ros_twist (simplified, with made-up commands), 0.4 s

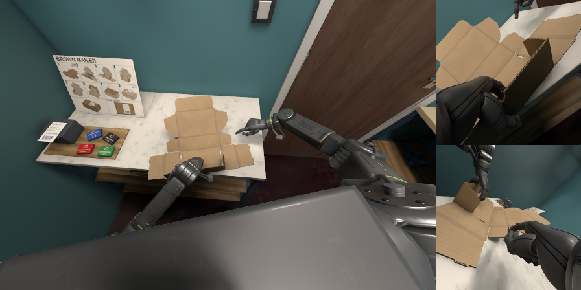R 506 -236 51, 11 37 -92, 27 88 39, 0, tips 28 66 80, 24 92 102, 4 33 54, -8 32 50, -19 31 46. L 369 23 17, -9 1 -100, -96 25 9, 36, tips 13 -17 104, 18 -70 105, 3 -63 105, -10 -59 102, -23 -61 92. Base. Camera 116 -15 669, 50 -10 -86, -19 -98 0

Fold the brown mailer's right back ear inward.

right_twist: {linear: {x: -0.014, y: 0.067, z: -0.078}, angular: {x: 0.15, y: -0.04, z: -0.09}}
right_gripper: {position: 0.000}
right_thumb: {thumb_x: 0.000, thumb_y: 0.000, thumb_z: 0.000}
right_index: {index_x: 0.000, index_y: 0.000, index_z: 0.000}
right_middle: {middle_x: 0.000, middle_y: 0.000, middle_z: 0.000}
right_ring: {ring_x: 0.000, ring_y: 0.000, ring_z: 0.000}
right_little: {little_x: 0.000, little_y: 0.000, little_z: 0.000}
left_twist: {linear: {x: 0.001, y: 0.000, z: 0.000}, angular: {x: 0.00, y: 0.00, z: 0.00}}
left_gripper: {position: 0.033}
left_thumb: {thumb_x: 0.000, thumb_y: 0.000, thumb_z: 0.000}
left_index: {index_x: 0.000, index_y: 0.000, index_z: 0.000}
left_middle: {middle_x: 0.000, middle_y: 0.000, middle_z: 0.000}
left_ring: {ring_x: 0.000, ring_y: 0.000, ring_z: 0.000}
left_little: {little_x: 0.000, little_y: 0.000, little_z: 0.000}
cmd_vel: {linear: {x: 0.000, y: 0.000}, angular: {z: 0.000}}
